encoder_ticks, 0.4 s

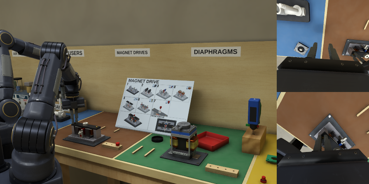R joints -56 58 -8 75 -6 64 -17, 382 189 87, 0 0 -100, 95 -33 0, 7. L joints 15 9 -4 94 -19 71 7, 402 400 182, 0 0 -100, 35 -94 0, 35. Torso joints 511. Base. Camera -184 -1082 499, 60 77 -20, 78 -62 -4
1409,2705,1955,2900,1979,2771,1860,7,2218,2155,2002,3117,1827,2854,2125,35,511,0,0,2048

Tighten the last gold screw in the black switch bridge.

1383,2708,1912,2901,2019,2766,2030,0,2218,2155,2002,3117,1827,2854,2125,35,511,0,0,2048
